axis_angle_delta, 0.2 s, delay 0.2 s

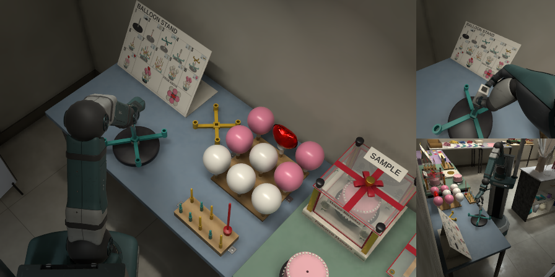R 617 -41 209, 24 33 -91, 81 -59 -1, 6, tips 16 34 124, 16 64 125, 6 45 63. Base. Camera -472 -288 1597, 58 -2 -82, -2 -100 1

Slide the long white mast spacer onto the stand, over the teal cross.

position: 0.0 -0.5 -0.8; rotation: 0.44 0.62 -0.65 2.3; gripper: 0.0; thumb: 0.3 2.3 -0.9; index: 0.3 -2.3 -0.9; middle: 0.0 0.0 0.0
base: 0.0 0.0 0.0
